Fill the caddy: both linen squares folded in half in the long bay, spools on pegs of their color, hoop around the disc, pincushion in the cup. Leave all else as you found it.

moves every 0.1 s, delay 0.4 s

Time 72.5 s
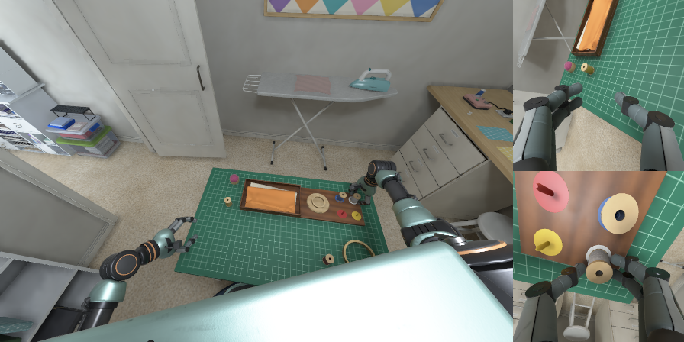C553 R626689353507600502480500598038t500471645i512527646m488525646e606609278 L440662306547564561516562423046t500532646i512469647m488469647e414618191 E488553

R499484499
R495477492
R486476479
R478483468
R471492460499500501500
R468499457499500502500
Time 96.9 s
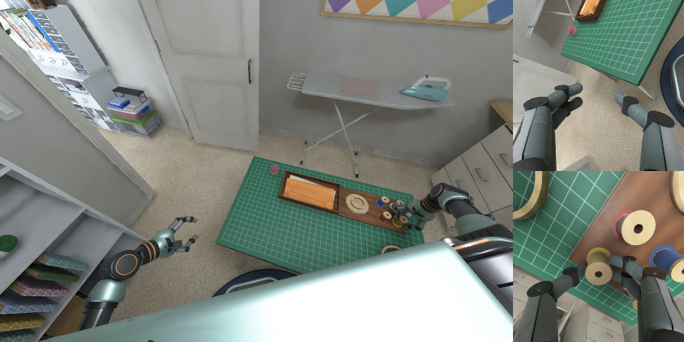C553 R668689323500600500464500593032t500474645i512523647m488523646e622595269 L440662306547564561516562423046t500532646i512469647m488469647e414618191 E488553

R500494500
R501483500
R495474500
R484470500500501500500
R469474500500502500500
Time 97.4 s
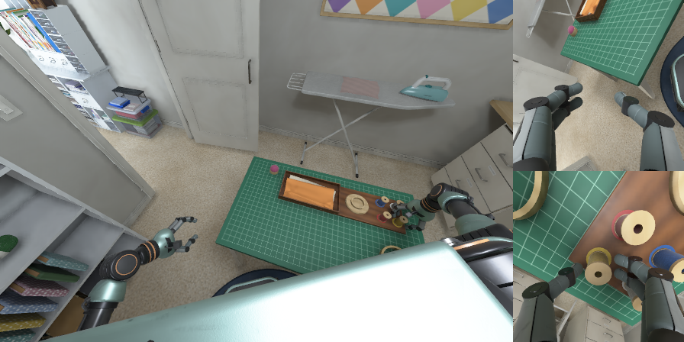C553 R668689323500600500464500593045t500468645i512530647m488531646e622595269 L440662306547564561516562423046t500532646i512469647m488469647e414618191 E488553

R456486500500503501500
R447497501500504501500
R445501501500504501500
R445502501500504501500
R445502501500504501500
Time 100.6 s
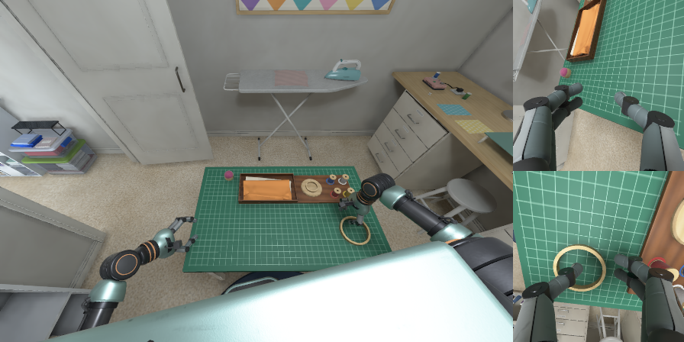C553 R600676325500600500480500598045t500468645i512531647m488531646e623596256 L440662306547564560516561423046t500532646i512469647m488469647e414618188 E488553

hold
hold
hold
hold
hold
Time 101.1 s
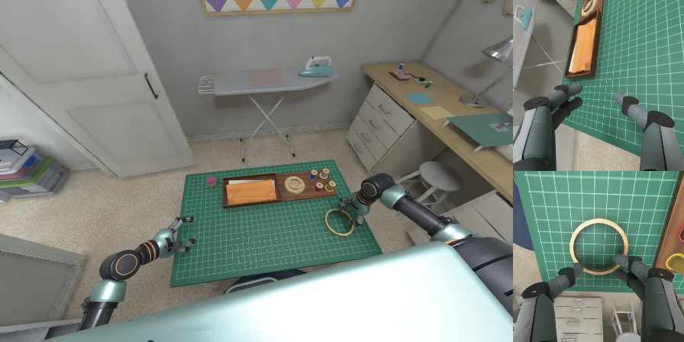C553 R599676325500600500480500598045t500468645i512531647m488531646e624596253 L440662306547564560516561423046t500532646i512469647m488469647e413618191 E488553

Rt500497501i500503501m500503501
Rt500480502i500520502m500520502
Rt500455496i500541497m500540498
Rt500440485i500559487m500559487
Rt500449479i500554480m500554480
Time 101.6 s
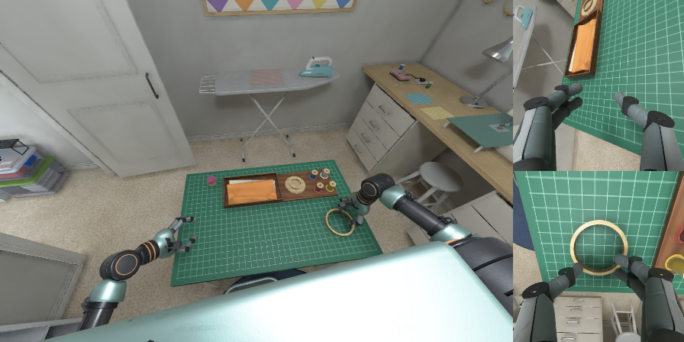C553 R600676325500600500480500598045t500468645i512531647m488531646e624596253 L440662306547564560516562423046t500532646i512469647m488469647e413618191 E488553

Rt500469482i500536482m500536482
Rt500486490
Rt500491493
hold
Rt500498497
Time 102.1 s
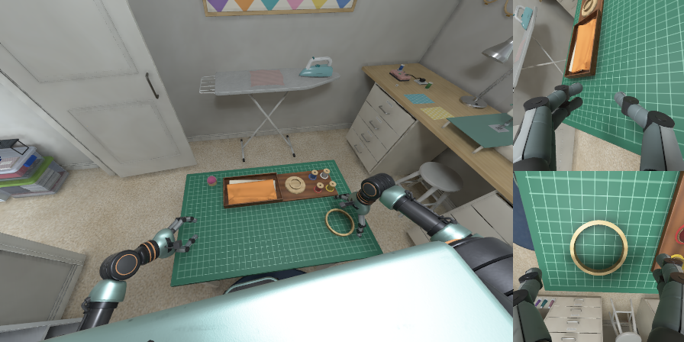C553 R600676325500600500480500598126t500407633i512592636m488592636e624596253 L440662306547564561516562423046t500532646i512469647m488469647e414618191 E488553

R499505500t500508507i500490506m500490506
R499514500t500512510i500487508m500487508
R500522500t500512510m500487509
R500526500i500496502m500495503
R500529501t500505504i500496503m500496503
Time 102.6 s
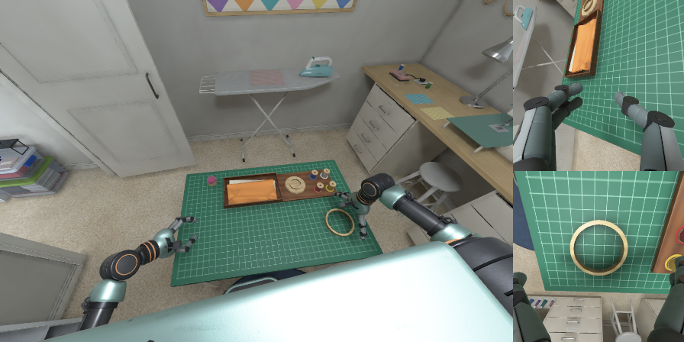C553 R600676325500600500480500598126t500398626i512602629m488601629e624596253 L440662306547564561516562423046t500532646i512469647m488469647e414618191 E488553

R499530501t500504502i500496502m500497502
R499527500t500508504i500492504m500493504
R500522500t500501500i500498501m500499500
R500516499
R499508500i500502500m500502499
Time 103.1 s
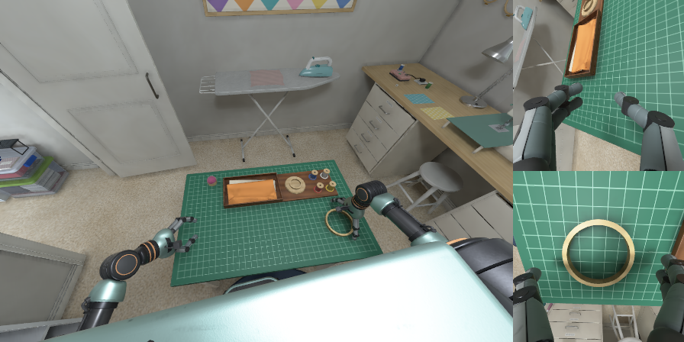C553 R600688326500600499480501598126t500411637i512589637m488588638e616606252 L440662306547564561516562423046t500532646i512469647m488469647e414618191 E488553

R500502500t500498499
hold
R500501499
Rt500503503i500494504m500495504
Rm500495503
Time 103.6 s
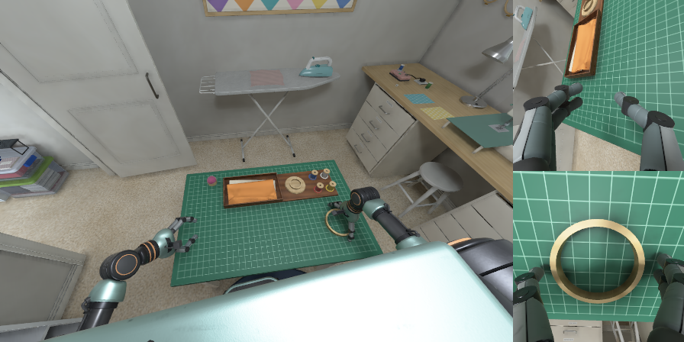C553 R600696326500600500480500598126t500413638i512587639m488586639e609613252 L440662306547564561516562423046t500532646i512469647m488469647e414618191 E488553

Rt500505503i500494504m500494504
Rt500507504i500494504m500494504
Ri500494503m500495503
Ri500493503m500494503
Rt500503502i500493502m500493502
Rt500503502m500494502
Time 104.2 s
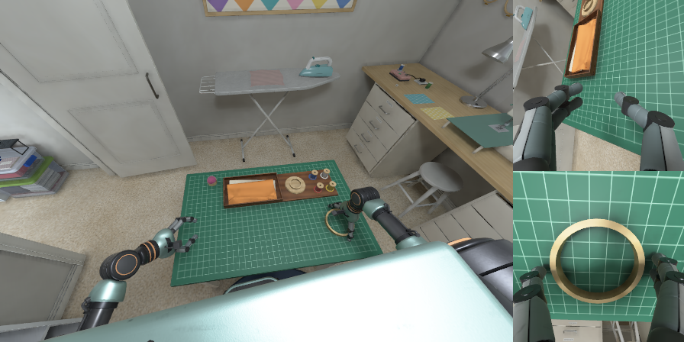C553 R600696326500600500480500598126t500417641i512581643m488581642e609613252 L440662306547564561516562423046t500532646i512469647m488469647e414618191 E488553

Rt500503502i500494501
Rt500505501i500494500m500494500
Rt500505501i500495500m500494500
Rt500501500i500501500m500495500
Rt500503502i500497501m500498501
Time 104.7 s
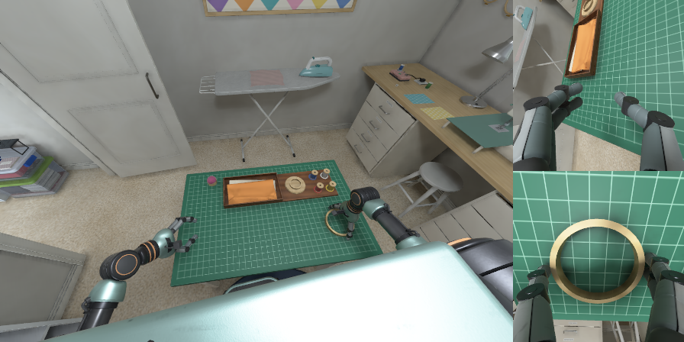C553 R600696326500600500480500598126t500422644i512572646m488573646e609613252 L440662306547564561516562423046t500532646i512469647m488469647e414618191 E488553

Rt500508503i500493502m500495502
Rt500513505i500489503m500491503
Rt500514505m500490503
R500495500t500513504i500489502
R500484500
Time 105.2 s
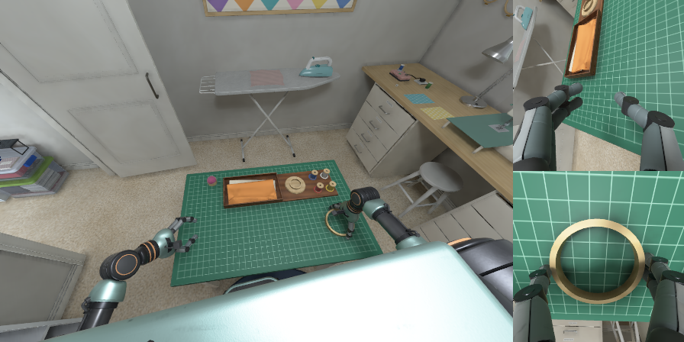C553 R600696326500600500480500598126t500424645i512569646m488569646e609613252 L440662306547564561516562423046t500532646i512469647m488469647e414618191 E488553

R498471502m500490502
R493461507
R484463516
R474477528500501500500
R466490537500502500500
R464498540500503500500
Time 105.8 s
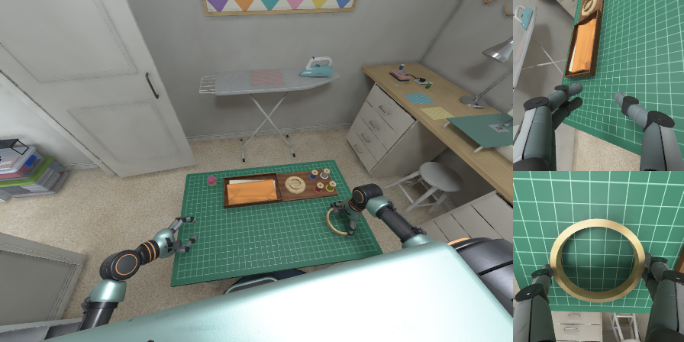C553 R599690326500600500480500598125t500426646i512568646m488568647e613609252 L440662306547564561516562423046t500532646i512469647m488469647e414618191 E488553

R463500540
R463500539500502500500
R464500539
R465500539501502500500
R464501539501502500500
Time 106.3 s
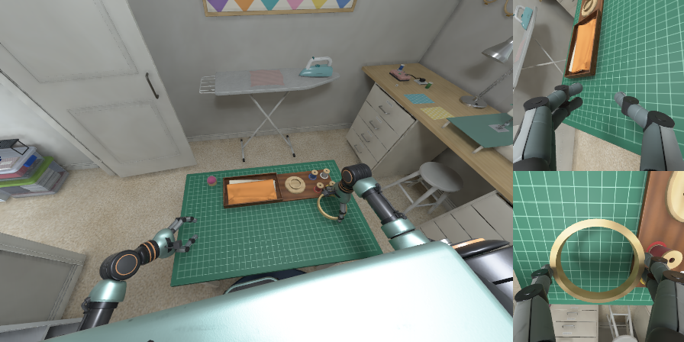C553 R587679341500600500482500598125t500426646i512568646m488568647e602617263 L440662306547564561516562423046t500532646i512469647m488469647e414618191 E488553

R464501539501502500500
R466503537
R470507534501502500500
R477512525
R488515513
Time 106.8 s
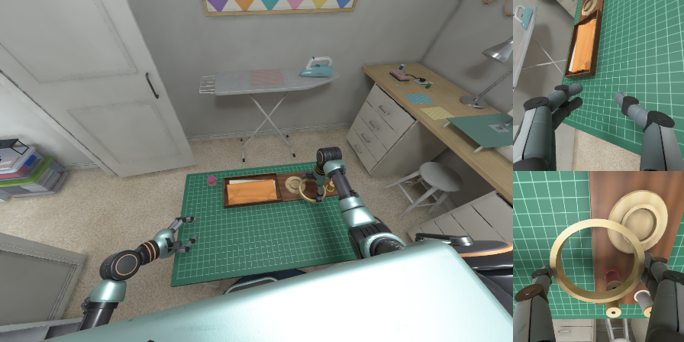C553 R568679362500600500486500599125t500426646i512568646m488568647e577622283 L440662306547564561516562423046t500532646i512469647m488469647e414618191 E488553

R496515504
R500511500
R501506499500500500500
hold
hold
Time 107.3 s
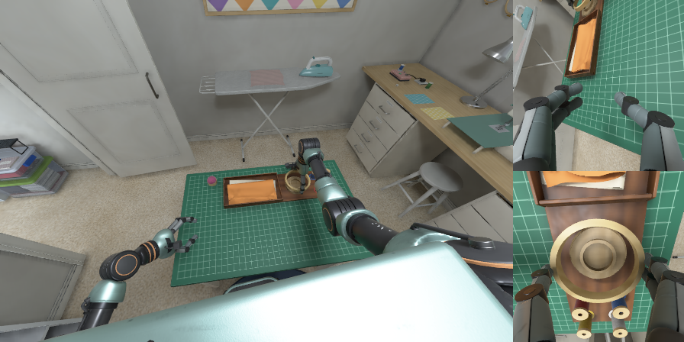C553 R555683377500600500488500599125t500426646i512568646m488568647e562615298 L440662305547564560516561423046t500532646i512469647m488469647e414618190 E488553

hold
R500505499
R500509498
R500512498
R500512499
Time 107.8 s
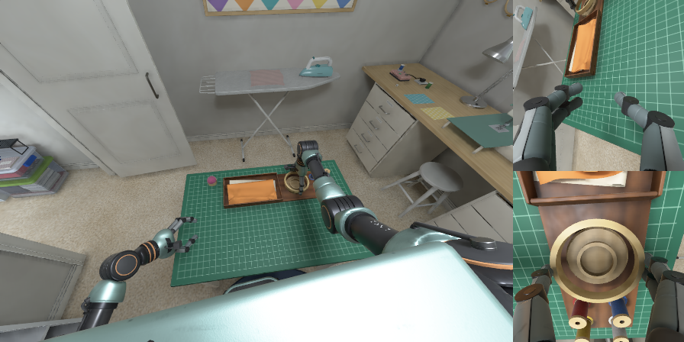C553 R555686377500600500488500599125t500426646i512568646m488568647e561614299 L440662305547564560516562423046t500532646i512469647m488469647e414618191 E488553

R500512499
R500511499
hold
hold
hold
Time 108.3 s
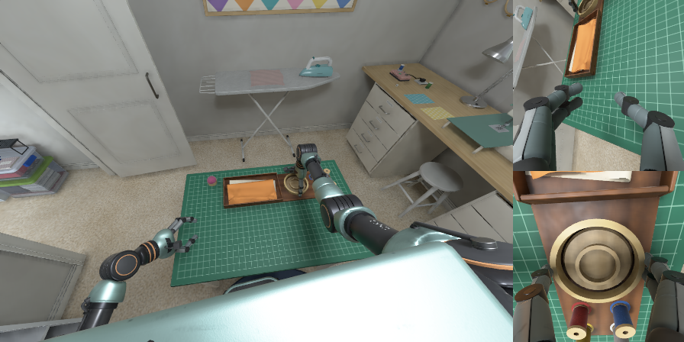C553 R554690377500600500488500599125t500426646i512568646m488568647e561614300 L440662305547564561516562423046t500532646i512469647m488469647e414618191 E488553

Rt500509503i500492502m500493502
Rt500503501i500497501m500498501
R500500500t500499500i500501500m500501500
R500498500t500498499i500502500m500502500
R500492500t500497499i500503500m500503500
R501486499t500496498i500504500m500504500
R501481499t500490494i500513495m500512495
R501481499t500494496m500511495
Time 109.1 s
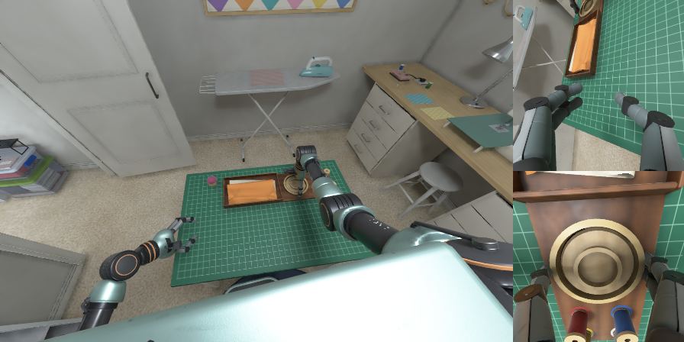C553 R554692377500600500488500599126t500424645i512568646m488569647e560613300 L440662305547564561516562423046t500532646i512469647m488469647e414618191 E488553

R500488500
R500496499
hold
hold
R501492499t500509506i500496503m500496503
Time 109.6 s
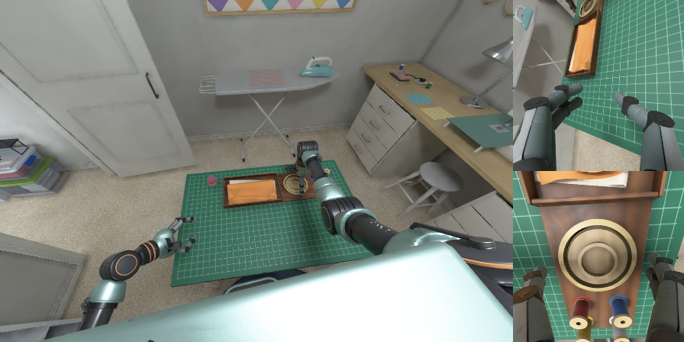C553 R554685377500600500488500599126t500416640i512579643m488579644e562615298 L440662306547564561516562423046t500532646i512469647m488469647e414618191 E488553

R502483499t500514506i500488505m500488505
R505481497500498500500t500514505i500488505m500487505
R508486494500495500500t500510502i500488503m500488503
R508492494500495500500t500503500i500489501m500489501
R507497496500496500500i500487500m500488500
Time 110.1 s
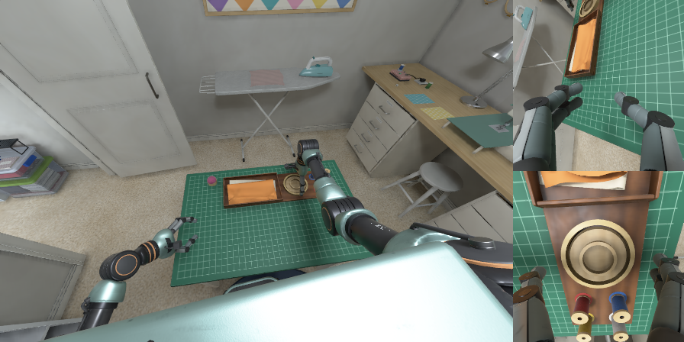C553 R554683376500600500488500599126t500417641i512582642m488582642e562615298 L440662305547564560516561423046t500532646i512469647m488469647e414618191 E488553

R505500497500497500500t500501500i500488500m500489500
R503501498500498500500t500508500i500488500m500489500
R501501499500499500500t500510500i500488500m500488500
Rt500510499i500488500m500488500
Rt500509499i500488500m500488500
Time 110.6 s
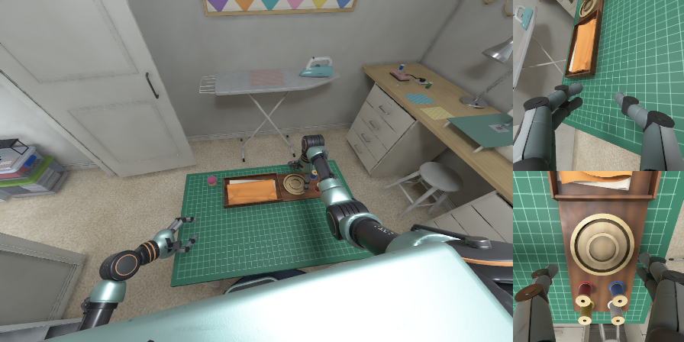C553 R557676375500600500482500598115t500431646i512563647m488563647e565617296 L440662306547564561516562423046t500532646i512469647m488469647e414618191 E488553

Rt500509500i500495500m500495500
Rt500509500i500495500m500495500
Rt500509500 B500500504
Rt500510500 B500501516
Rt500506500i500493499m500493499 B500501534
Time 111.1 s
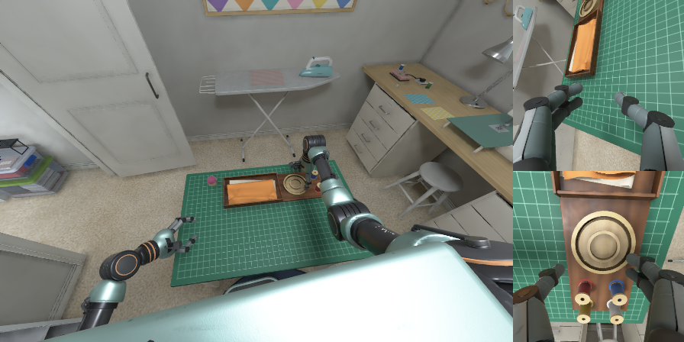C553 R558676374500600500480500598086t500443646i512546647m488546647e566617295 L440662306547564561516562423046t500532646i512469647m488469647e414618191 E488553

Rt500501500i500499500m500499500 B500501551
Rt500504500i500497500m500497500 B500501561
Rt500502500i500503501m500502501 B500502568
Rm500502500 B501502570
Ri500502500 B501501564
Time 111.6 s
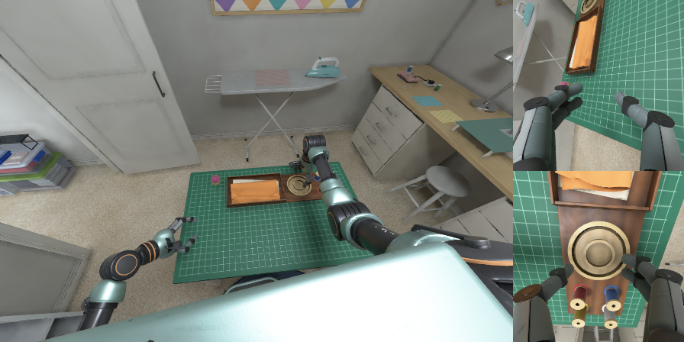C553 R558676374500600500480500598067t500456646i512540646m488541647e565617295 L440662305547564560516562423046t500532646i512469647m488469647e413618191 E488553

R501501499 B500501555
B500501538
B500501521
B501500511
B504498518
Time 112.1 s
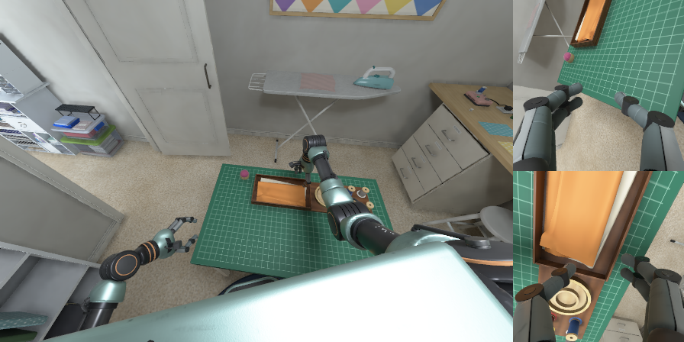C553 R558676375500600500480500598065t500458646i512541647m488541647e566617295 L440662306547564561516562423046t500532646i512469647m488469647e414618191 E488553

B509497534
B513496551
R499501501 B515496563
B517495569
B517496567
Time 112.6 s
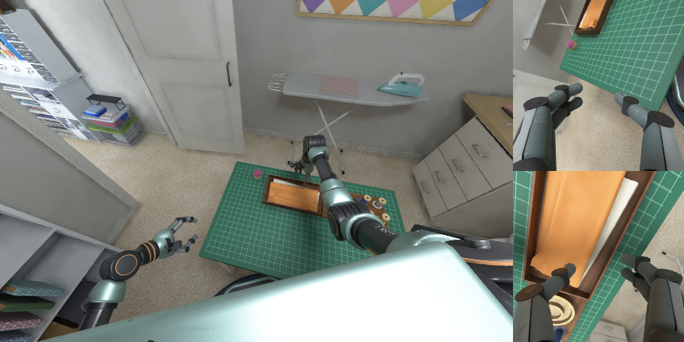C553 R558676375500600500480500598066t500458646i512541647m488541647e566617296 L440662306547564561516562423046t500532646i512469647m488469647e414618191 E488553

B516496564
B512497553
B508497537
B504498519
hold
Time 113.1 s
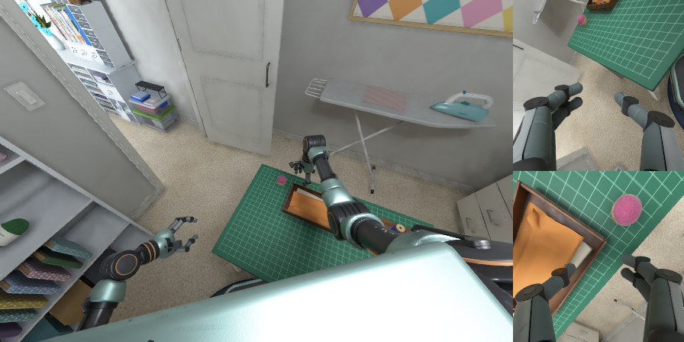C553 R558676374500600500480500598066t500458646i512541647m488541647e566617295 L440662305547564560516561423046t500532646i512469647m488469647e414618191 E488553

hold
hold
hold
hold
R500512499
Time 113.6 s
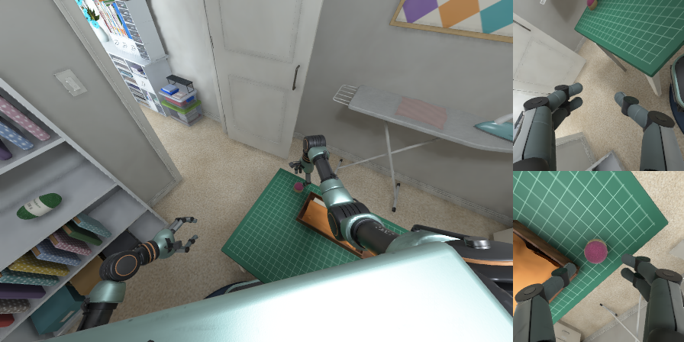C553 R559676374500600500480500598066t500458646i512541647m488541647e566617295 L440662305547564561516562423046t500532646i512469647m488469647e414618190 E488553

R500523498
R500530498
R500532499
R501530499
R500525499
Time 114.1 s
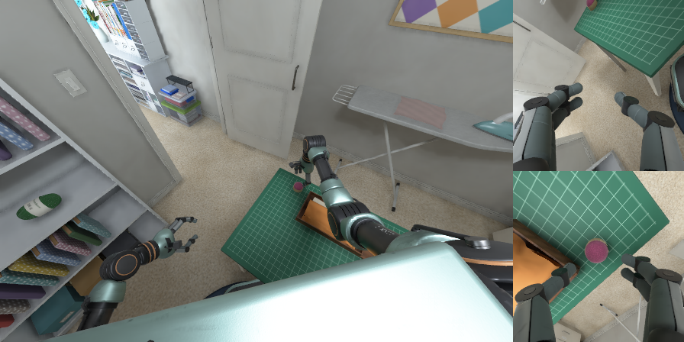C553 R559678374500600500480500598066t500458646i512541647m488541647e566617295 L440662306547564560516561423046t500532646i512469647m488469647e414618191 E488553

R500515499
hold
hold
hold
Rt500504500i500496500m500496500
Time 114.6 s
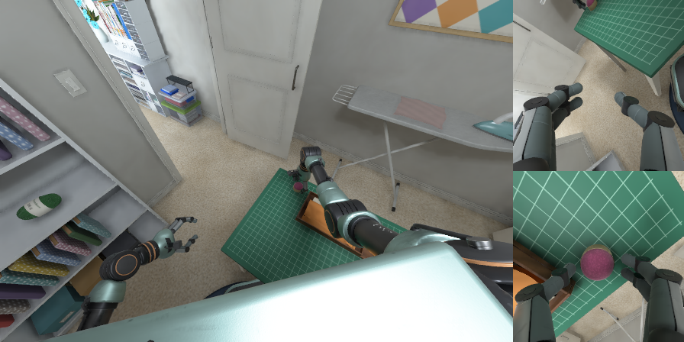C553 R558692374500600500480500598066t500458646i512541647m488541647e564616297 L440662305547564561516562423046t500532646i512469647m488469647e414618191 E488553

Rt500505500i500495500m500495500
Rt500505500i500495500m500495500
Rt500505500i500495500m500495500
Rt500505500i500495500m500495500
Rt500505500i500495500m500495500
Rt500505500i500495500m500495500
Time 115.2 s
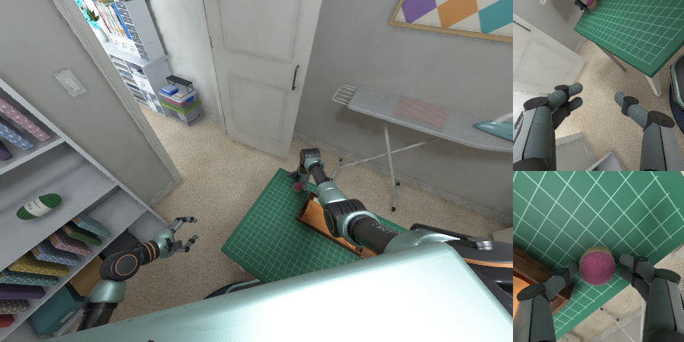C553 R558694374500600500480500598059t500461646i512537647m488538647e563616297 L440662305547564560516562423046t500532646i512469647m488469647e414618191 E488553

Rt500505500i500495500m500495500
Rt500501500i500499500m500495500
Rt500502500m500499500
Rt500506498i500496499m500497499
Rt500511497i500493498m500494498
R500499499t500513497i500491498m500492498
R500490500i500491498
R501478499m500491498
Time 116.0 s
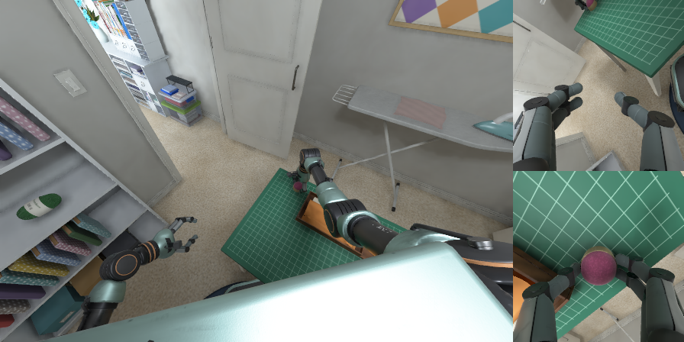C553 R558694374500600500480500598047t500467646i512532647m488530647e563616297 L440662306547564561516562423046t500532646i512469647m488469647e414618191 E488553

R505466497i500490498
R511461492
R523468484
R534482476
R541493471
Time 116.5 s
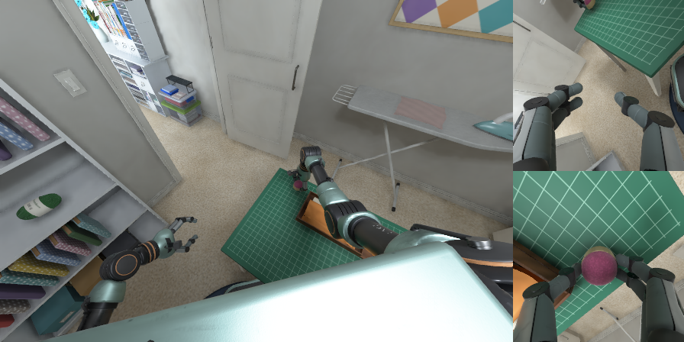C553 R558689374500600500480500598045t500469645i512531646m488530646e564617296 L440662305547564561516561423046t500532646i512469647m488469647e414618191 E488553

R544498470
R544501469
R543501470
R543501470 L500501499
R542501470
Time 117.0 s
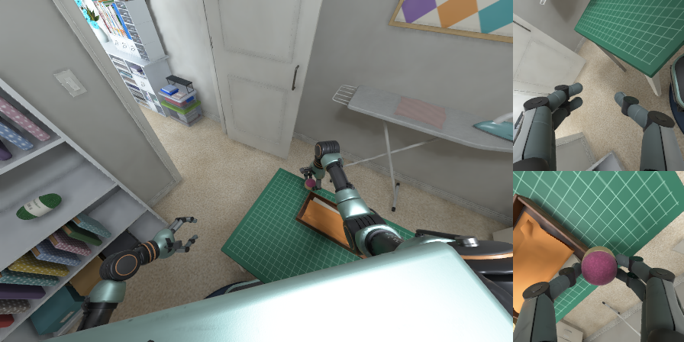C553 R571676365500600500480500598044t500469645i512531646m488530646e579620285 L440662305547564560516562423046t500532646i512469647m488469647e414618191 E488553

R543501470
R542500471
R542500471
R537501473
R529501478
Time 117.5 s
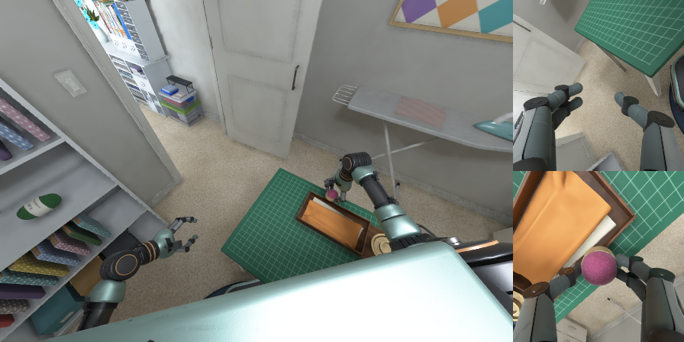C553 R594676349500600500480500598044t500469645i512531646m488530646e603614270 L440662306547564560516562423046t500532646i512469647m488469647e414618191 E488553

R522500484
R514500490
R510500493
hold
hold
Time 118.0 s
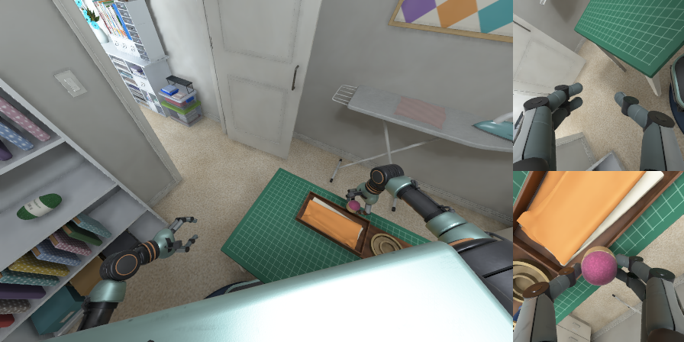C553 R613676335500600500480500598044t500469645i512531646m488530646e623596260 L440662306547564561516562423046t500532646i512469647m488469647e414618191 E488553

R500501499
hold
B499500499
B493499489
B482498472
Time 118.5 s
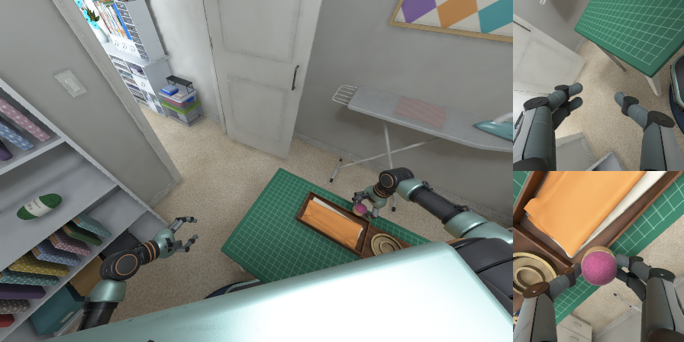C553 R618676332500600500480500598044t500469645i512531646m488530646e627590259 L440662306547564561516562423046t500532646i512469647m488469647e414618191 E488553

B471497455
B465496447
B468496451
B477497464
B489499483
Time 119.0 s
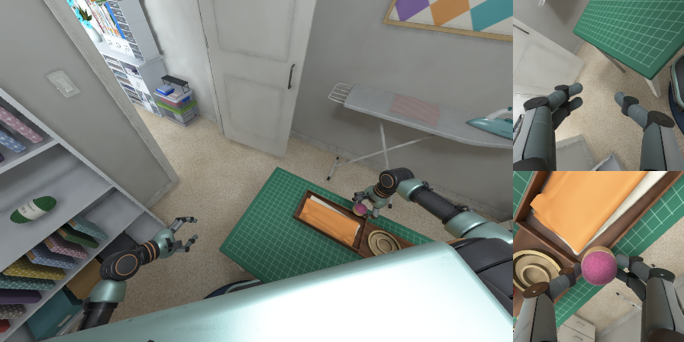C553 R618676331500600499480501598044t500469645i512531646m488530646e628590256 L441662305548564560516561422046t500532646i512469647m488469647e415618189 E488553

hold
hold
hold
hold
hold
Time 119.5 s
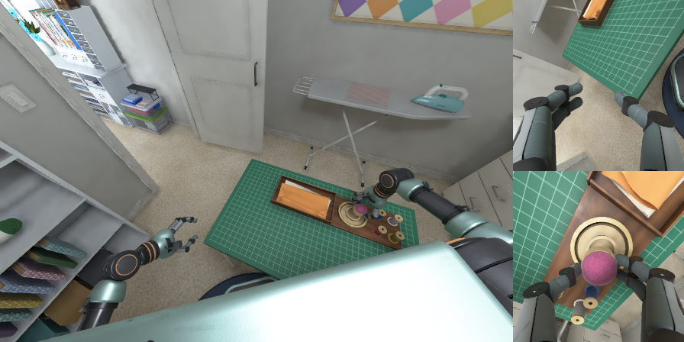C552 R617676333499600501480499598044t500469645i512531646m488530646e626590261 L439661307547564561515562423046t500532646i512469647m488469647e412618194 E488553

hold
hold
hold
hold
hold
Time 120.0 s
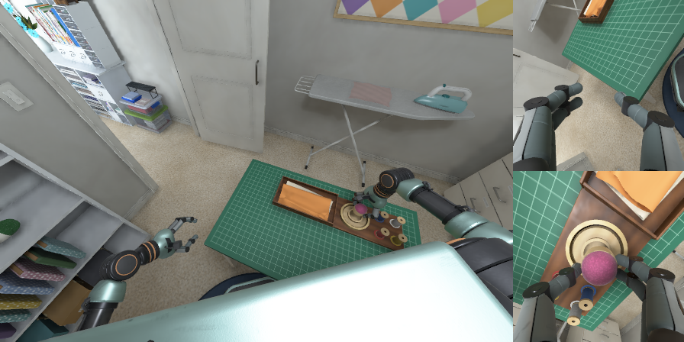C553 R618676332500600500480500598044t500469645i512531646m488530646e627590258 L440662305547564561516562423046t500532646i512469647m488469647e414618191 E488553

R500507499
R500513498
R500516499
R500516500
R500516500
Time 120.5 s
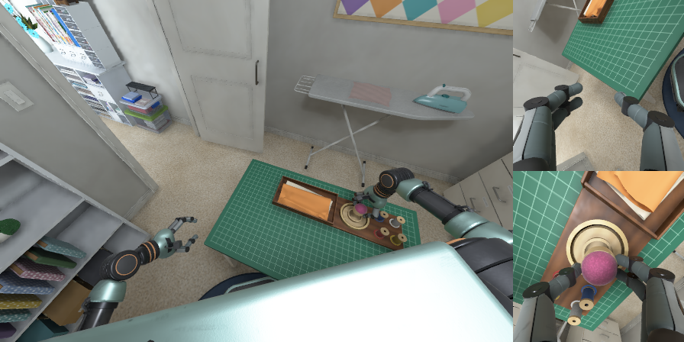C553 R618676332500600500480500598044t500469645i512531646m488530646e627590258 L440662306547564560516561423046t500532646i512469647m488469647e414618191 E488553

R500515499
R500515499
R500514499
R499508500
hold
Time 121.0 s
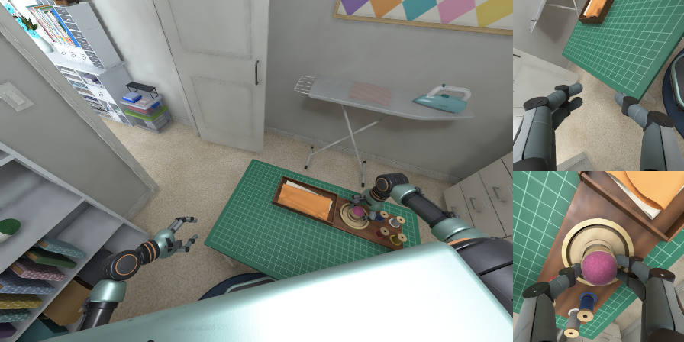C553 R618683332500600500480500598044t500469645i512531646m488530646e623598258 L440662306547564561516562423046t500532646i512469647m488469647e414618191 E488553

hold
Rt500509498i500494499m500494499
Rt500503500i500498500m500498500
Rt500499500i500501500m500501500
Rt500498500i500502500m500502500
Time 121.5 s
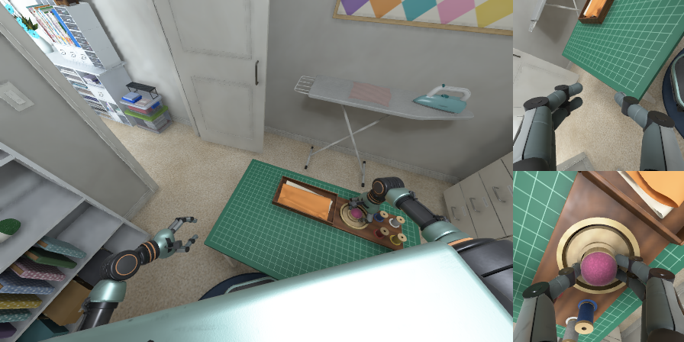C553 R618688332500600500480500598044t500469645i512531646m488530646e619602258 L440662306547564561516562423046t500532646i512469647m488469647e414618191 E488553

Rt500497500i500504500m500504500
Rt500496500i500505500m500505500
Rt500491499i500511500m500512500
Rt500492500i500508501m500512501
Rm500507501
Ri500502500m500502500
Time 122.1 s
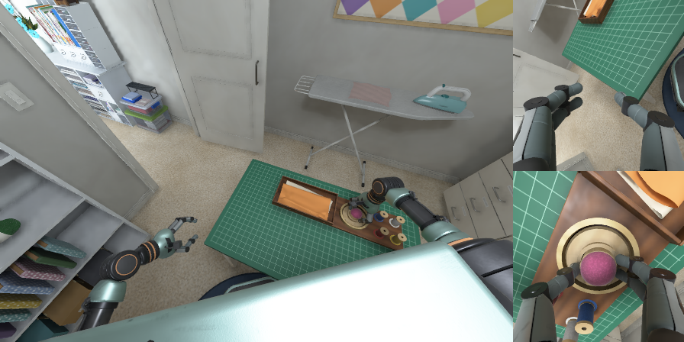C553 R618688332500600500480500598049t500466646i512532646m488531646e619602258 L440662306547564561516562423046t500532646i512469647m488469647e414618191 E488553

hold
R500500499
R500497499
R500489499
R499479499
R495469497
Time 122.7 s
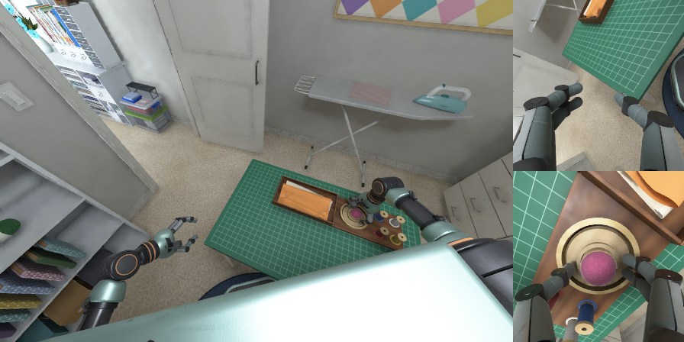C553 R618688332500600500480500598068t500457646i512542647m488542647e619602258 L440662306547564561516562423046t500532646i512469647m488469647e414618191 E488553

R488464495
R474471488
R461483482
R453491479
R453494479
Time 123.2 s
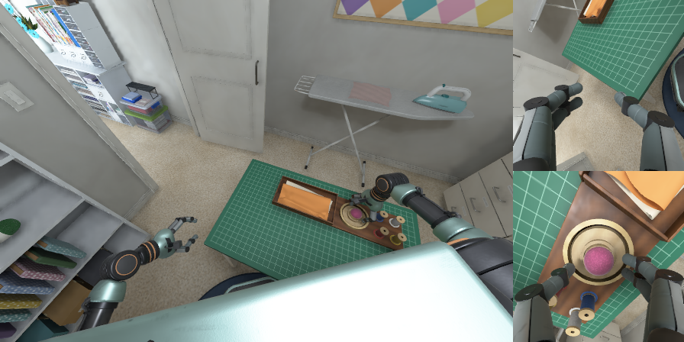C553 R618680331500600500480500598068t500457646i512542646m488542646e625594257 L440662306547564561516562423046t500532646i512469647m488469647e414618191 E488553

R454495480
R455495480
R456495480
R458496481
R468497486
